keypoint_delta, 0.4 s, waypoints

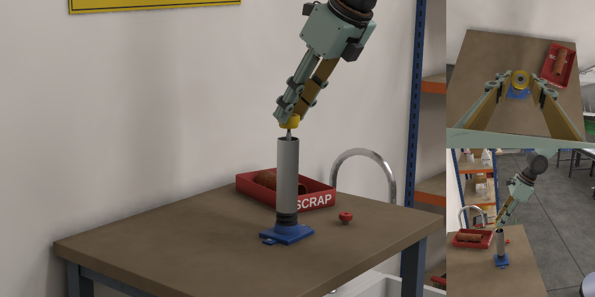R 146 292 1537, -39 85 36, 68 0 74, 46. Camera 577, 0 24 97, 100 0 0

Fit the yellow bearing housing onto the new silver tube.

R500527500507499508494499494
